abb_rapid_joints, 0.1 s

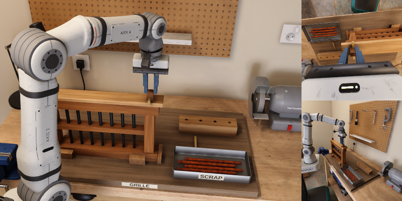R joints 24 4 100 0 77 -37, 456 -173 361, 0 0 -100, -23 97 0, 20. Torso joints 546. Camera -455 -477 1001, 77 26 -58, 32 -95 1
MoveAbsJ [23.6,3.8,99.6,-0.1,76.6,-37.0], vmax, fine, tool0;
g_MoveTo 20.0;
Set_torso [545.8];

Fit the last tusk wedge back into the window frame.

MoveAbsJ [25.5,8.2,92.2,-0.1,79.6,-38.9], vmax, fine, tool0;
g_MoveTo 26.0;
